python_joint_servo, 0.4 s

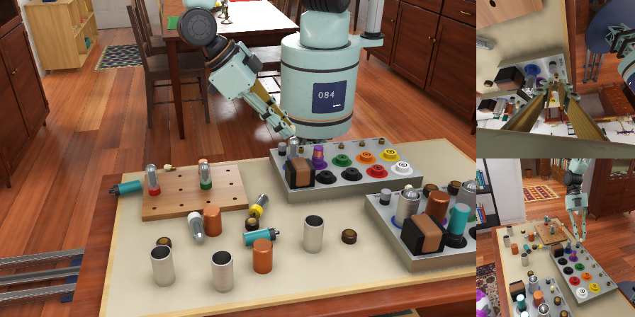R joints 46 43 119 40 51 -149, 522 -267 131, 9 61 -78, -94 32 13, 15. Torso joints 154. Base. Camera 1454 -517 617, -85 11 -52, 15 99 -3
arm.servo_j([0.800, 0.744, 2.084, 0.692, 0.890, -2.602])
arm.gripper.move(0.015)
torso.move(0.154)
base.move(0.000, 0.000, 0.000)

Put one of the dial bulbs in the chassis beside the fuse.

arm.servo_j([0.739, 0.750, 2.079, 0.634, 0.873, -2.794])
arm.gripper.move(0.009)
